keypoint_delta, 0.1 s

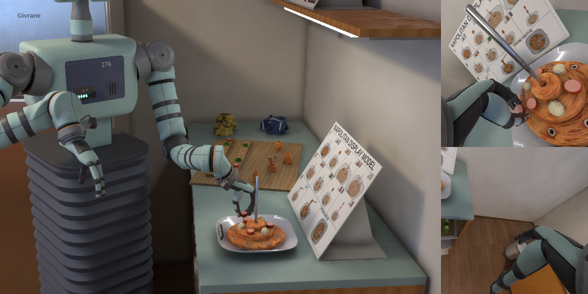R -304 502 1198, 0 100 0, 64 0 -77, 81, tips 13 -10 103, 18 89 104, 3 90 105. L 73 688 1456, 0 100 0, -89 0 -45, 17, tips 13 -23 105, 18 -52 106, 4 -53 105. Base. Camera 752, 0 32 95, 100 0 0

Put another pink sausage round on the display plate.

R500500500500500500500500500t500500500i500500500 L501510502513500505487500492t501495499i499503499m500502499 B500500500
